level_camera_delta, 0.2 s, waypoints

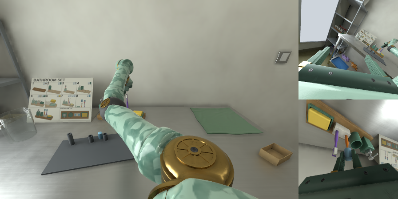R -181 272 721, -25 90 35, -81 0 -59, 21. L -363 253 -387, -54 11 83, 79 -27 55, 110. Base. Head -75 23. Camera 446, 0 38 92, 100 0 0

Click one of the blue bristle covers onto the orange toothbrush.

R499507502498500499479 L499500503500500500500 B500500500
